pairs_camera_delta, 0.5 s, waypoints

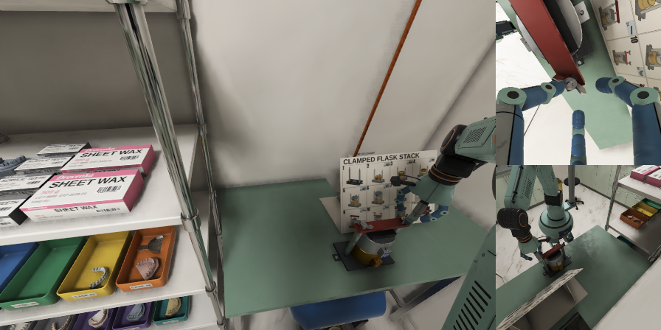R 499 154 567, 0 80 59, 74 -40 54, 47, tips 0 -28 145, 29 17 147, -29 17 147. Base. Camera 663, 0 -80 -60

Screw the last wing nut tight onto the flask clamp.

position x=-2 y=+1 z=+0 rotation rx=-0.1 ry=+2.7 rz=+2.1 grip=+5 thumb thumb_x=+0 thumb_y=-8 thumb_z=+3 index index_x=+0 index_y=+1 index_z=-1 middle middle_x=+0 middle_y=+0 middle_z=+0 | base forward=+0 left=+0 turn_left=+0.0
